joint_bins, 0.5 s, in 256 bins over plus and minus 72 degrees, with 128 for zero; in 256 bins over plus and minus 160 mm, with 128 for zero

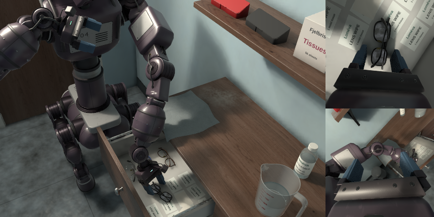R joints 79 65 -19 143 80 -62 -125, 470 -61 1254, 43 82 -38, 80 -54 -27, 94. L joints 94 12 -124 53 -118 45 113, 751 30 658, 51 19 -84, 34 -94 -1, 60. Torso joints 176. Camera 1466 -337 1826, -65 36 -67, 48 88 1

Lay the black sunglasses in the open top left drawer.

128 128 128 128 128 128 128 255 147 141 130 157 131 136 133 255 128
